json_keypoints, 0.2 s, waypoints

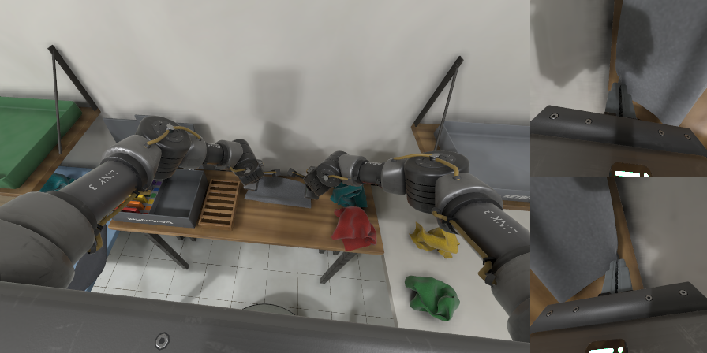R 636 -117 23, 50 0 -87, 86 -9 50, 2. L 650 99 25, 50 0 -87, -86 11 -49, 2. Base. Head 6 54. Camera 123 7 780, 58 6 -81, 10 -99 0
{"right": {"points": [576.2, -116.6, 127.4, 626.6, -115.6, 17.9, 645.4, -117.6, 28.7]}, "left": {"points": [589.9, 98.7, 128.9, 640.1, 99.7, 19.3, 658.9, 97.4, 30.1]}, "base": [0.0, 0.0, 0.000], "head": [0.100, 0.951]}

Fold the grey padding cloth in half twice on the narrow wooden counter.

{"right": {"points": [576.3, -116.6, 127.1, 622.4, -115.2, 15.2, 649.9, -118.0, 31.0]}, "left": {"points": [590.0, 98.7, 128.6, 633.8, 100.5, 15.4, 665.6, 96.6, 33.6]}}
